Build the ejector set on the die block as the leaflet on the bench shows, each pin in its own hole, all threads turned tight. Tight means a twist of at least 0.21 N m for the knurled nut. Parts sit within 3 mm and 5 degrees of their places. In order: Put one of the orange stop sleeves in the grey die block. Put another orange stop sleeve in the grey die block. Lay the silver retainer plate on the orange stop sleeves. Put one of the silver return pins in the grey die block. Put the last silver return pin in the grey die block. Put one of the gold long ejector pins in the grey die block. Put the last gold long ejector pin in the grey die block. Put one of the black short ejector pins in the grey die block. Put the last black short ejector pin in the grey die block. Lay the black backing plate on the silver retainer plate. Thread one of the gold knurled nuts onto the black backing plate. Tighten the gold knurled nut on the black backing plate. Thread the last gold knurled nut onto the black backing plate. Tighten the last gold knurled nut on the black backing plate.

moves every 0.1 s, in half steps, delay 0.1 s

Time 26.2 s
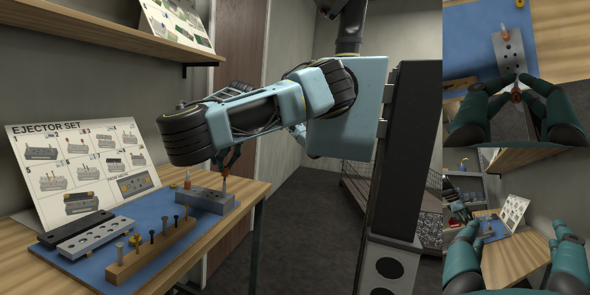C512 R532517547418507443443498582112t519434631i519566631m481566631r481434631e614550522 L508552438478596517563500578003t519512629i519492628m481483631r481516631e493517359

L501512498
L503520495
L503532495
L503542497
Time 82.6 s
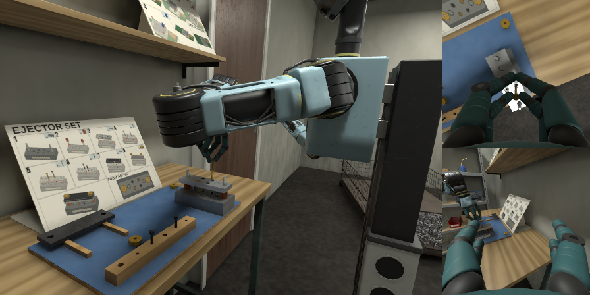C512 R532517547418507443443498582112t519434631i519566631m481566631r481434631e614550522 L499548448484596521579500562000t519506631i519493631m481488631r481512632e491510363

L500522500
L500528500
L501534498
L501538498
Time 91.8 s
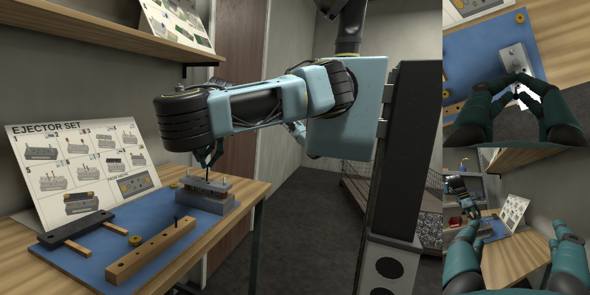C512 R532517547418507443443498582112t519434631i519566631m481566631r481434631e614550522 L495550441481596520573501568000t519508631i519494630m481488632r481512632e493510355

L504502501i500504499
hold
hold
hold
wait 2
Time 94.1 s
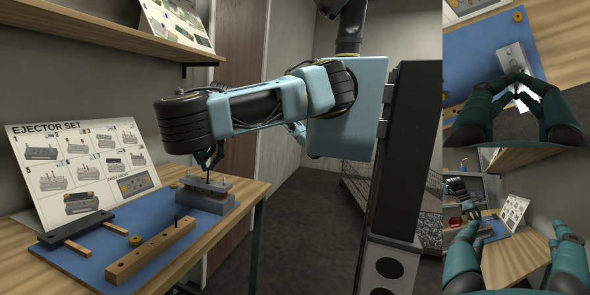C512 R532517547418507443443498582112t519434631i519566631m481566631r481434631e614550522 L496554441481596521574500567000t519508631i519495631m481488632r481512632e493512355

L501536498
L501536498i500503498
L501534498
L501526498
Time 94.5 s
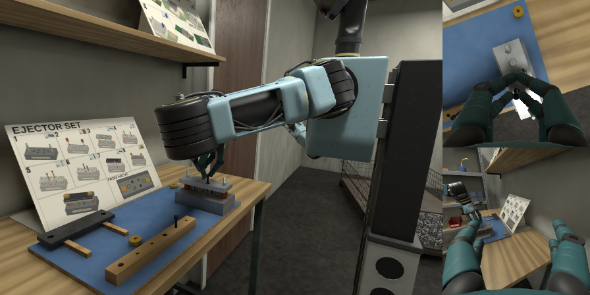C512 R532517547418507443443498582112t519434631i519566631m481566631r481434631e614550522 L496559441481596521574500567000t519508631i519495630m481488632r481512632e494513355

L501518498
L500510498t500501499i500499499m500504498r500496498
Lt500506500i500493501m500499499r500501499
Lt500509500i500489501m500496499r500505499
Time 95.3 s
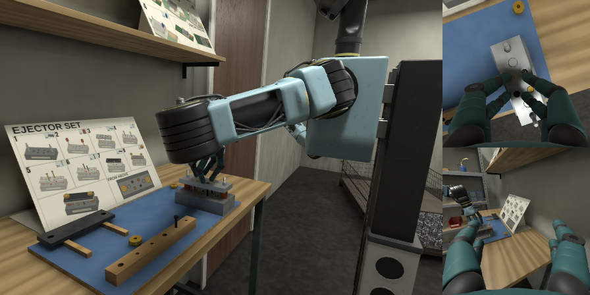C512 R532517547418507443443498582112t519434631i519566631m481566631r481434631e614550522 L496562441481596521574500567018t519517631i519483631m481483631r481517631e494515354

hold
L501490498
L500482494t500502500i500498500m500498500r500502500
L495476481500498500500
L489476464500496500500i500498500
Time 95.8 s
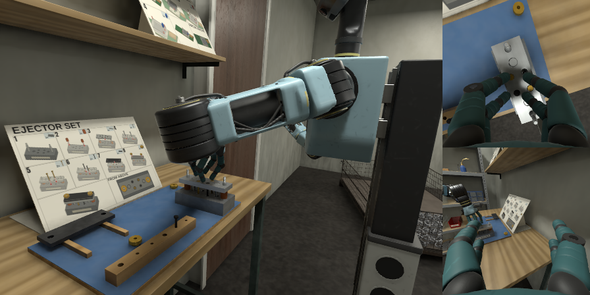C512 R532517547418507443443498582112t519434631i519566631m481566631r481434631e614550522 L495560440481596521574500567020t519519631i519482631m481482631r481518631e494514353

L478484437500494498500
L470496413500490498500
L461508394500488498500
L459516385500488500500
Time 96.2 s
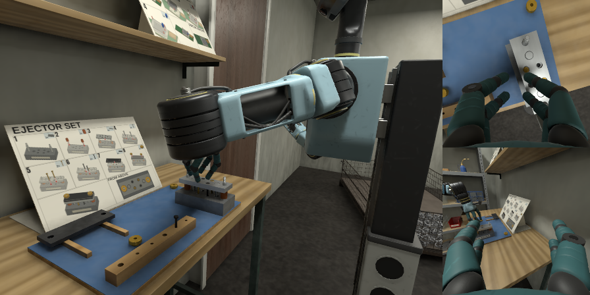C512 R532517547418507443443498582112t519434631i519566631m481566631r481434631e614550522 L491559429481596520571500571022t519519631i519481631m481481631r481519631e499510341

L457520379498488500500
L457522379498488500500
L459524385498488500500
L461524394498488500500
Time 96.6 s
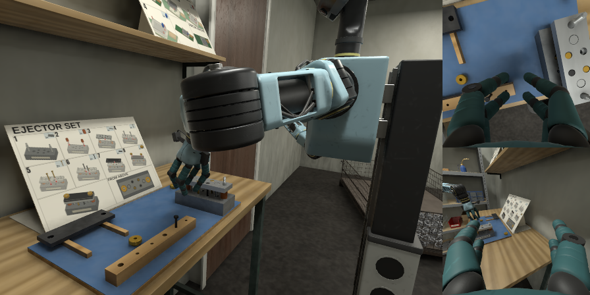C512 R532517547418507443443497582112t519434631i519566631m481566631r481434631e614550522 L485562412480596518566500575022t519519631i519481631m481481631r481519631e508504328

L468522413498490500500
L477520434
L488516460500496500500
L495510481
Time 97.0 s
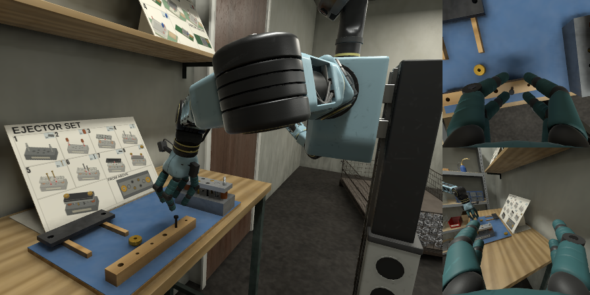C512 R532517547418507443443497582112t519434631i519566631m481566631r481434631e614550522 L479566398479596517563500578022t519519631i519481631m481481631r481519631e519497319

L498506492500498500500
hold
hold
hold
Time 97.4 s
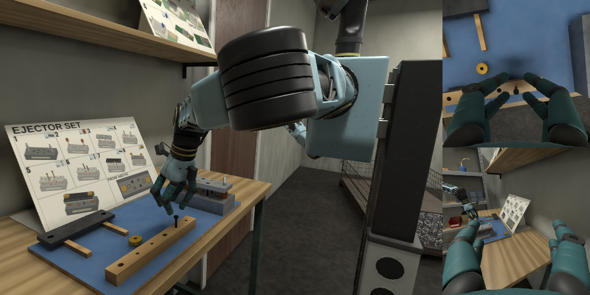C512 R532517547418507443443497582112t519434631i519566631m481566631r481434631e614550522 L479567397479596517562500579022t519519631i519481631m481481631r481519631e519496319

L502498500
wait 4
L502498501
hold
hold
L502500500
hold
hold
L502504500
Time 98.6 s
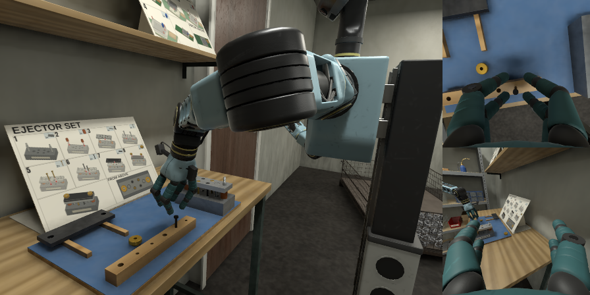C512 R532517547418507443443497582112t519434631i519566631m481566631r481434631e614550522 L479567397479596517562500579022t519519631i519481631m481481631r481519631e519497319

L502508500
L500518500
L500524498t500495500i500505500m500505500r500495500
L500524498
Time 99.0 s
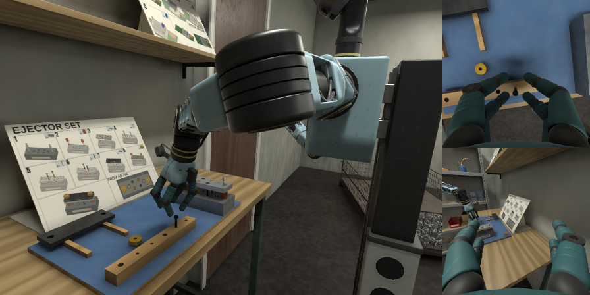C512 R532517547418507443443497582112t519434631i519566631m481566631r481434631e614550522 L479569397479596517562500579022t519519631i519481631m481481631r481519631e519497319

L502520500t500495500i500505500m500505500r500495500
Lt500495500i500505500m500505500r500495500
Lt500495500i500505500m500505500r500495500
Lt500495500i500505500m500505500r500495500
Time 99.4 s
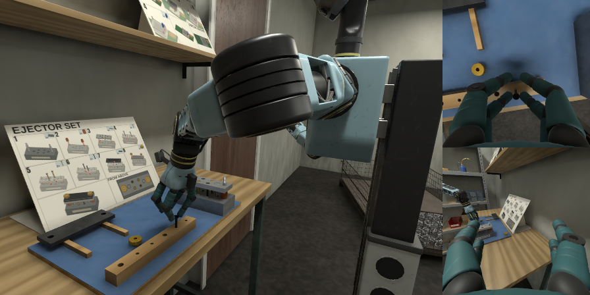C512 R532517547418507443443497582112t519434631i519566631m481566631r481434631e614550522 L479572397479596517562500579009t519512631i519487631m481487631r481513631e518498320

Lt500495500i500505500m500499500r500501500
Lt500495500i500505500m500499500r500501500
Lt500497500m500502499r500498499
Lt500498498i500505497m500508497r500492497
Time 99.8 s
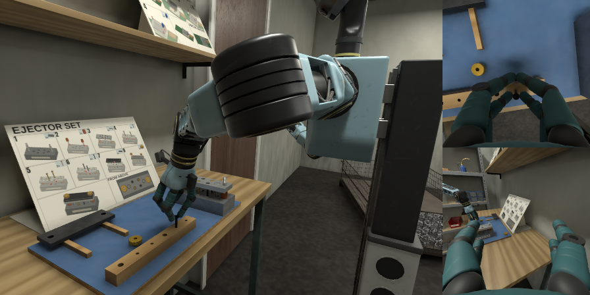C512 R532517547418507443443497582112t519434631i519566631m481566631r481434631e614550522 L479572397479596517562500579000t519507631i519492631m481487632r481514632e518498320

Lt500495497i500509495m500513495r500487495
L501498498t500498499i500503498m500507498r500493498
L501490498t500499499
L502478500
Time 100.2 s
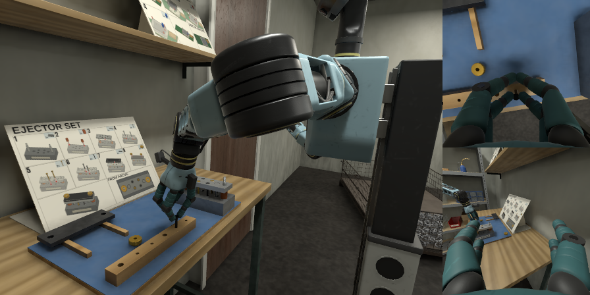C512 R532517547418507443443497582112t519434631i519566631m481566631r481434631e614550522 L479572397479596517562500579000t519506631i519493630m481488631r481512631e518498320

L502454500
L503434503500502500500
L506422517500506500500
L511422534500512500500
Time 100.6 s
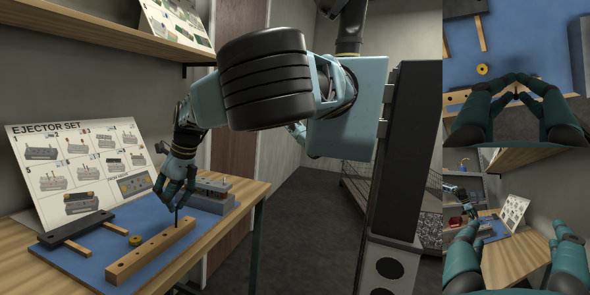C512 R532517547418507443443497582112t519434631i519566631m481566631r481434631e614550522 L479563398479596517563500578000t519507630i519493630m481488632r481512631e519496319

L518434565500522500500
L523448591500530500500
L528462613500536500500e419542572
L533468624500540500500
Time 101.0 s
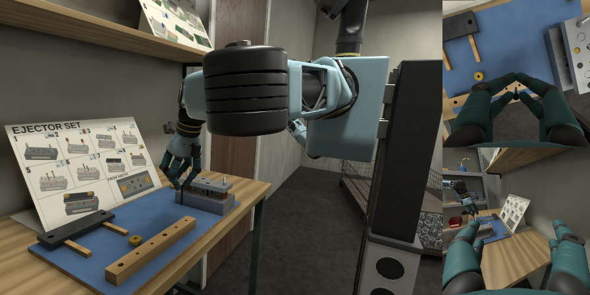C512 R532517547418507443443497582112t519434631i519566631m481566631r481434631e614550522 L482554411482596520573500568000t519507630i519493630m481488632r481512631e511501326

L536472629500542500500
L537474631500544500500
L537474631500544500500
L536476629500542500500
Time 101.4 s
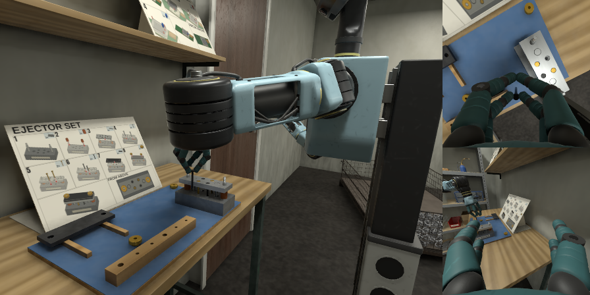C512 R532517547418507443443497582112t519434631i519566631m481566631r481434631e614550522 L487550429486597522585500552000t519507630i519493630m481488632r481512631e500506338

L535484617502540501500
L531496601502534501500
L522508573502524501500
L515516546502516500500
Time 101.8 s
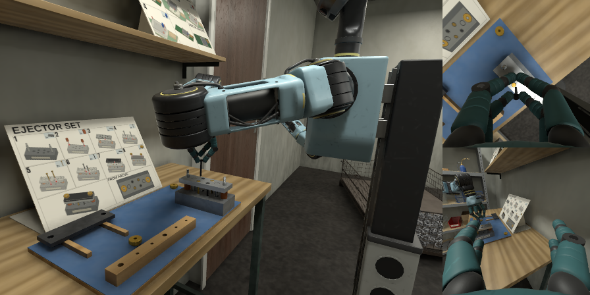C512 R532517547418507443443498582112t519434631i519566631m481566631r481434631e614550522 L492548448491597524595500533000t519507630i519493630m481488632r481512631e492509357

L508516523
L504512509
hold
hold
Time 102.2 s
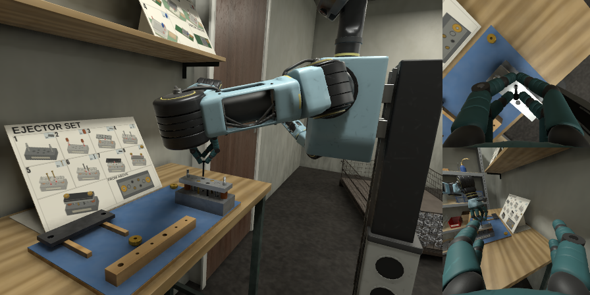C512 R532517547418507443443498582112t519434631i519566631m481566631r481434631e614550522 L493550452493596525596500528000t519507630i519493630m481488632r481512631e491511363

L501500498
hold
hold
hold
hold
L501500496
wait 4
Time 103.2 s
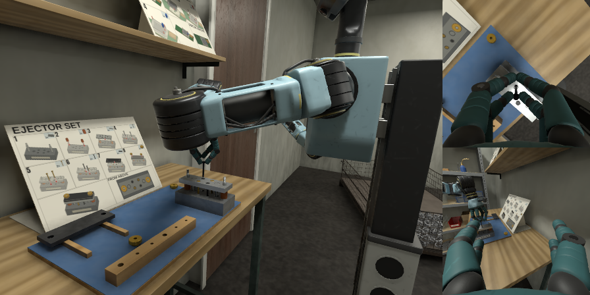C512 R532517547418507443443498582112t519434631i519566631m481566631r481434631e614550522 L493551452493596526596500528000t519507630i519493630m481488632r481512631e491511363

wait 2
L501500498
L501502498
L501508498
L501514498
L501522498
L501526498
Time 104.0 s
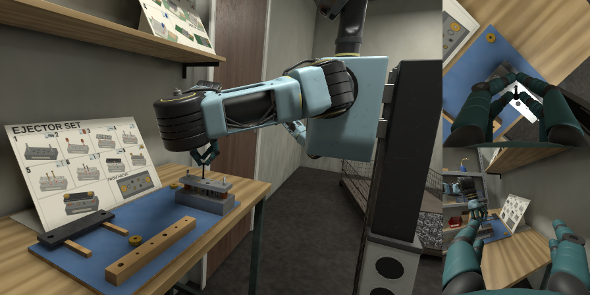C512 R532517547418507443443498582112t519434631i519566631m481566631r481434631e614550522 L493552452493596526596500528000t519507630i519493630m481488632r481512631e491512363

L501532498
L501536498
L501536498
L501534498
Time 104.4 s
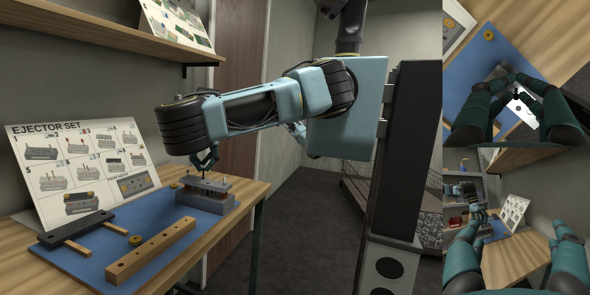C512 R532517547418507443443498582112t519434631i519566631m481566631r481434631e614550522 L493558452493596526596500528000t519507630i519493630m481488632r481512631e492514362

L501526498
L501518498
Lt500501500i500500499m500504498r500496498
Lt500506501i500494500m500499499r500501499
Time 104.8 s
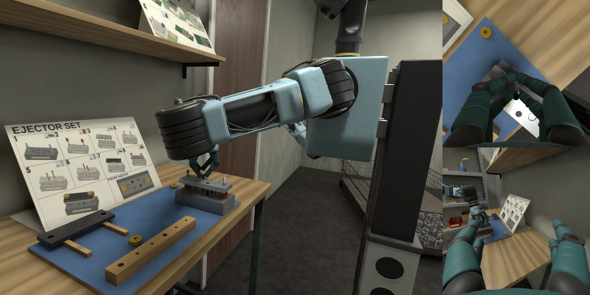C512 R532517547418507443443498582112t519434631i519566631m481566631r481434631e614550522 L493562452493596526596500528000t519507630i519493630m481488632r481512631e492515362

Lt500510501i500490501m500495500r500505500
Lm500495500r500505500
hold
hold
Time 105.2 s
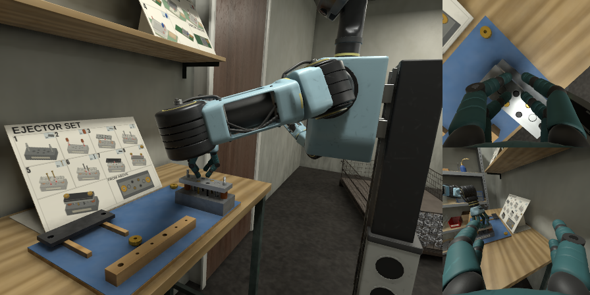C512 R532517547418507443443498582112t519434631i519566631m481566631r481434631e614550522 L493562452493596526596500528015t519516631i519485631m481484631r481516631e492516362

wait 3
L501496498500496500500
L501490498500490500500
L502480500500480498500
L502472500499470496500
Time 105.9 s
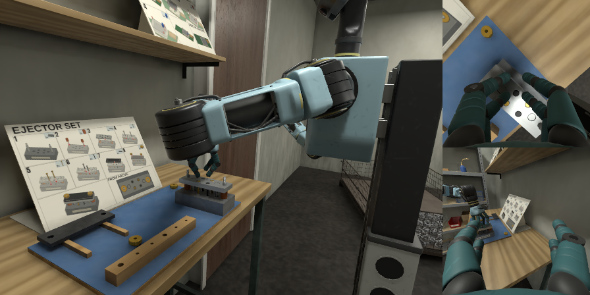C512 R532517547418507443443498582112t519434631i519566631m481566631r481434631e614550522 L493562452492596525595500531017t519517631i519483631m481483631r481517631e492515362

L500464498500460494500
L497462495500454494500t500506500i500494500m500495500r500505500
L484468485500450494500t500517500i500482500m500483500r500517500
L473478474498450492500t500522500i500478500m500478500r500522500
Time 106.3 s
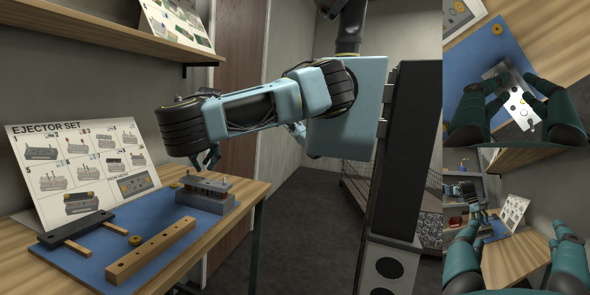C512 R532517547418507443443498582112t519434631i519566631m481566631r481434631e614550522 L493556452490597523586497551023t519520631i519481631m481480631r481520631e492514363

L455492460498450492500
L440502449498450492500
L432510441499450494500
L427512438500448494500
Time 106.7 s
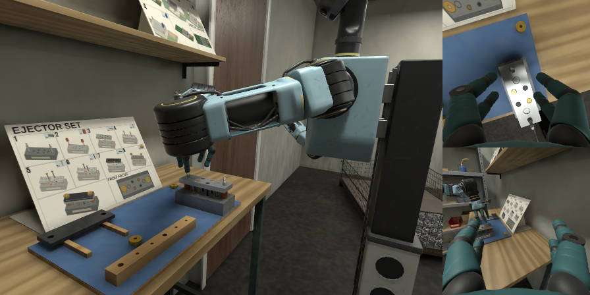C512 R532517547418507443443498582112t519434631i519566631m481566631r481434631e614550522 L484555445488597519566494575062t519540631i519461631m481461631r481539631e492513359

L426514436500448494500
L426512436500450494500
L426512436498450492500
L426514436498450492500e508488473
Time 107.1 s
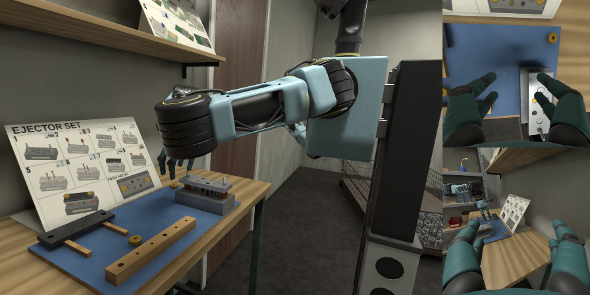C512 R532517547418507443443497582112t519434631i519566631m481566631r481434631e614550522 L473557436487598516545491589063t519540631i519461631m481460631r481540631e494512353

L424514436499450494500
L425514438499450494500
L427514438499450494500
L427514438499448494500
